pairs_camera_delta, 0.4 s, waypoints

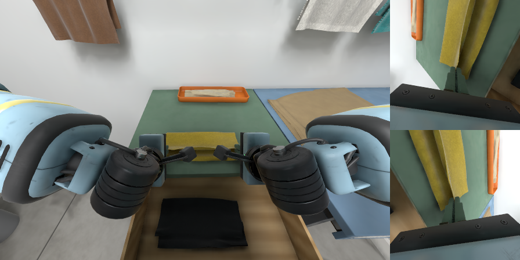R 133 57 395, -1 -5 100, -1 -100 -5, 2. L -92 60 394, 2 -6 100, 0 100 6, 2. Base. Head 0 45. Camera 1152, 0 -71 -71

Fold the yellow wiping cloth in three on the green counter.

R: position x=+0 y=+1 z=-1 rotation rx=+0.0 ry=+0.1 rz=+0.0 grip=-1 | L: position x=+0 y=+1 z=-1 rotation rx=-0.6 ry=-0.7 rz=+0.0 grip=-1 | base forward=+0 left=+0 turn_left=+0.0 | head pan=-0.1 tilt=-0.2
